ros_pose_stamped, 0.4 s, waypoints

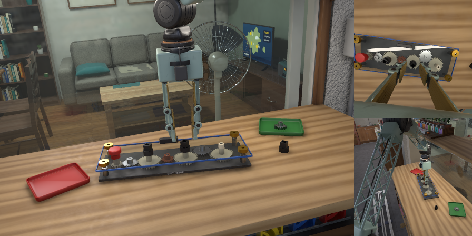R 630 565 107, 0 0 -100, -19 -98 0, 48. Base. Camera -227 786 495, 91 -22 -36, -26 -96 -7
pose: {position: {x: 0.6303, y: 0.5652, z: 0.1073}, orientation: {x: -0.996, y: 0.095, z: 0.000, w: 0.000}}
gripper: {position: 0.0477}
base: {forward: 0.0000, left: 0.0000, turn_left: 0.000}

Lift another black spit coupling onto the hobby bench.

pose: {position: {x: 0.6301, y: 0.5649, z: 0.0717}, orientation: {x: -0.996, y: 0.095, z: 0.000, w: 0.000}}
base: {forward: -0.0001, left: 0.0001, turn_left: 0.000}
